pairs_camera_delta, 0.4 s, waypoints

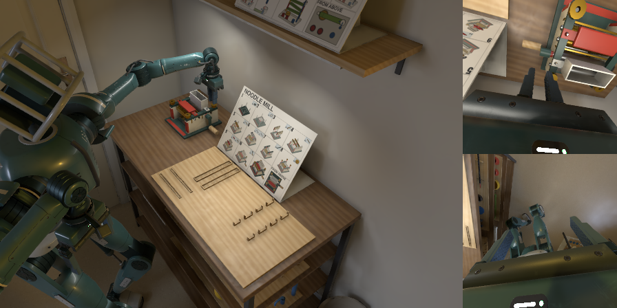R -330 227 870, 0 75 66, -39 60 -69, 110. L -83 -244 1634, 1 76 65, -59 -52 61, 20. Base. Camera 1854, 0 -76 -65

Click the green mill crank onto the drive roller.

L: position x=-37 y=+9 z=-30 rotation rx=-0.2 ry=+0.0 rz=+0.0 grip=+40 | base forward=+0 left=+0 turn_left=+0.0
